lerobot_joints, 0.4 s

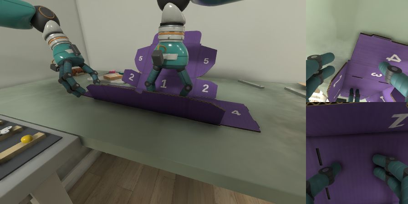R joints 110 29 -78 83 88 -85 -1, 497 51 820, 1 1 -100, 19 98 1, 51, tips 0 -35 146, 12 33 147, -12 35 147. L joints 69 81 -47 85 118 -79 -162, 507 317 829, -9 -52 -85, 99 -1 -10, 70, tips 0 44 145, 12 -43 145, -12 -43 145. Torso joints 395. Base. Head 13 25. Camera 186 21 954, 88 20 -42, 23 -97 0
{"right_j1.pos": 109.8, "right_j2.pos": 28.6, "right_j3.pos": -78.0, "right_j4.pos": 83.1, "right_j5.pos": 87.6, "right_j6.pos": -84.7, "right_j7.pos": -1.1, "right_grip.pos": 41, "right_thumb_x.pos": 0.0, "right_thumb_y.pos": -34.6, "right_thumb_z.pos": 145.8, "right_index_x.pos": 11.5, "right_index_y.pos": 32.9, "right_index_z.pos": 147.0, "right_middle_x.pos": -11.5, "right_middle_y.pos": 34.7, "right_middle_z.pos": 147.1, "left_j1.pos": 69.4, "left_j2.pos": 80.6, "left_j3.pos": -46.8, "left_j4.pos": 85.2, "left_j5.pos": 118.0, "left_j6.pos": -79.4, "left_j7.pos": -162.4, "left_grip.pos": 55, "left_thumb_x.pos": 0.0, "left_thumb_y.pos": 43.6, "left_thumb_z.pos": 144.5, "left_index_x.pos": 11.5, "left_index_y.pos": -42.9, "left_index_z.pos": 145.2, "left_middle_x.pos": -11.5, "left_middle_y.pos": -43.2, "left_middle_z.pos": 145.3, "t1.pos": 395.3, "forward.pos": 0.0, "left.pos": 0.0, "turn_left.pos": 0.0, "pan.pos": 13.1, "tilt.pos": 25.0}

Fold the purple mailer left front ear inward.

{"right_j1.pos": 109.5, "right_j2.pos": 28.3, "right_j3.pos": -78.3, "right_j4.pos": 82.9, "right_j5.pos": 87.2, "right_j6.pos": -84.2, "right_j7.pos": -1.1, "right_grip.pos": 42, "right_thumb_x.pos": 0.0, "right_thumb_y.pos": -33.7, "right_thumb_z.pos": 146.2, "right_index_x.pos": 11.5, "right_index_y.pos": 37.4, "right_index_z.pos": 147.9, "right_middle_x.pos": -11.5, "right_middle_y.pos": 36.2, "right_middle_z.pos": 147.6, "left_j1.pos": 75.2, "left_j2.pos": 77.0, "left_j3.pos": -49.7, "left_j4.pos": 86.0, "left_j5.pos": 116.5, "left_j6.pos": -79.0, "left_j7.pos": -156.5, "left_grip.pos": 55, "left_thumb_x.pos": 0.0, "left_thumb_y.pos": 43.5, "left_thumb_z.pos": 144.4, "left_index_x.pos": 11.5, "left_index_y.pos": -42.8, "left_index_z.pos": 145.3, "left_middle_x.pos": -11.5, "left_middle_y.pos": -42.6, "left_middle_z.pos": 145.7, "t1.pos": 393.7, "forward.pos": -0.1, "left.pos": -0.2, "turn_left.pos": 0.0, "pan.pos": 13.1, "tilt.pos": 25.0}
